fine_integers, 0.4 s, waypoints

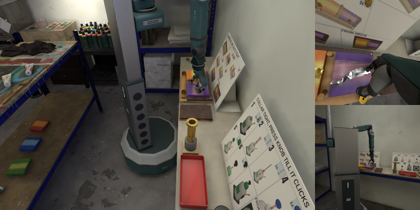R 200 -345 80, -18 49 -86, 29 -80 -52, 35, tips 15 11 125, 16 79 125, 6 44 74. Base. Camera -360 -1125 735, 29 72 -64, 91 -42 -6
20039,-34495,8049,-25648,-4509,1259,3510,1506,1120,12461,1607,7894,12520,601,4366,7434,0,0,0

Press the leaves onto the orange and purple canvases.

19459,-35332,8047,-25707,-4231,1177,3933,1511,1107,12459,1471,8720,12518,603,4372,7382,13,-1,-2
